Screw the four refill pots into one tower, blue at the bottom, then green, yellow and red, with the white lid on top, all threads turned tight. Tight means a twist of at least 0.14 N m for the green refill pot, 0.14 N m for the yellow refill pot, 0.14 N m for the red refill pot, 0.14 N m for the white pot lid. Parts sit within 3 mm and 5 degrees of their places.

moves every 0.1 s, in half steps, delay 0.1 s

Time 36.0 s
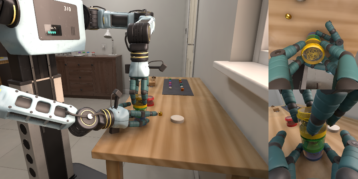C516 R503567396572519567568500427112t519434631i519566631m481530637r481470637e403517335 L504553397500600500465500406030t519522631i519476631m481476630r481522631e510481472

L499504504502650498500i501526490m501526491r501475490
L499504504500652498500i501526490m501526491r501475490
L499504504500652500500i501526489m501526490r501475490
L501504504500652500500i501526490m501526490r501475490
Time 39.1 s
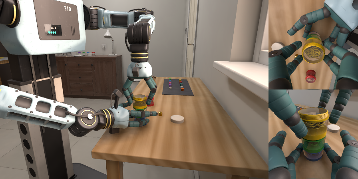C516 R503567396572519567568500427112t519434631i519566631m481530637r481470637e403517335 L504553397500600501400500497046t518531631i519468631m481469631r481531631e510481471

L498498502498350500500
L498500502500350500500
L500500502500350500500
L500500502500352500500
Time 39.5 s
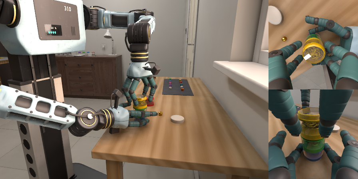C516 R503567396572519567568500427112t519434631i519566631m481530637r481470637e403517335 L504553397500600500435500424046t518531631i519468631m481469631r481531631e510482472

L500498502498352500500
L498498502498352500500e500502500
L498498502500350500500
L498500502500350500500
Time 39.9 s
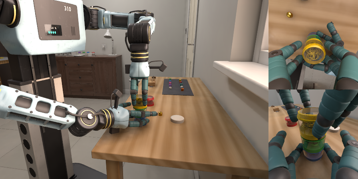C516 R503567396572519567568500427112t519434631i519566631m481530637r481470637e403517335 L504553397500600500512500401046t518531631i519468631m481469631r481531631e510482472

L500500502500350500500
L500500502500360500500
L499500504500378500500
L500500502500410500500
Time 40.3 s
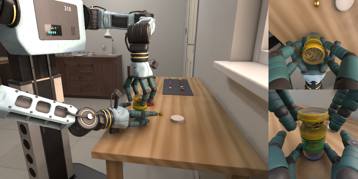C516 R503567396572519567568500427112t519434631i519566631m481530637r481470637e403517335 L504553397500600500579500439046t518531631i519468631m481469631r481531631e510483472

L498498502500446500500
hold
L498498502
hold
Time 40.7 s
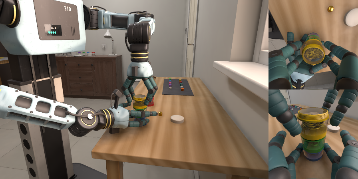C516 R503567396572519567568500427112t519434631i519566631m481530637r481470637e403517335 L504553397500600500591500459046t518531631i519468631m481469631r481531631e510483472

hold
Lt500495500i500505500m500505500r500495500
hold
Lt500495500i500505500m500505500r500495500
Lt500495500i500505500m500505500r500495500
